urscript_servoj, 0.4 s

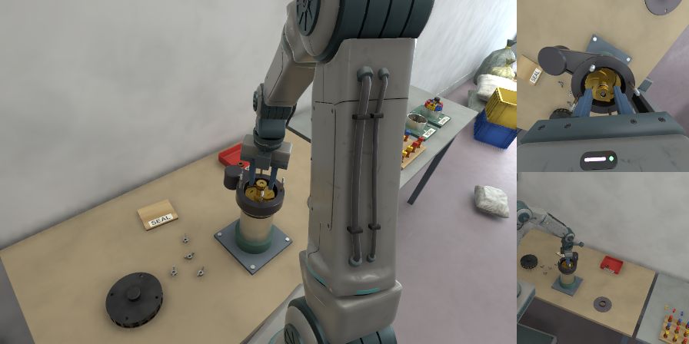R joints 29 18 -10 121 5 42 19, 388 -249 1017, 0 0 -100, -87 -49 0, 38. Torso joints 579. Base. Camera 65 210 1529, 45 -61 -65, -75 -66 10
servoj([0.5039, 0.3192, -0.1684, 2.1073, 0.0821, 0.7261, 0.3333])
rq_move(167)
set_torso([0.579])
set_base([0.000, 0.000, 0.0000])

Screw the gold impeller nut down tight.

servoj([0.6737, 0.3153, 0.0295, 2.1063, -0.0147, 0.7269, -0.5808])
set_base([0.000, 0.000, -0.0003])
